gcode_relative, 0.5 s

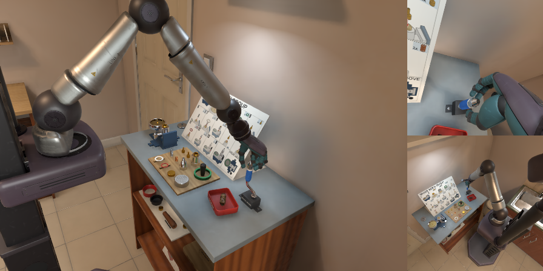R 590 -229 152, -6 3 -100, 85 -52 -7, 27, tips 15 25 124, 24 68 125, 6 68 126, -10 40 66, -21 39 60. Base. Camera -29 -757 713, 53 69 -49, 81 -58 6

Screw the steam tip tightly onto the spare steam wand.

G91 G1 X0.7 Y0.2 Z1.0 A-0.2 B-0.1 C47.7 S27.4
M100 (base) 0.1 0.1 0.0
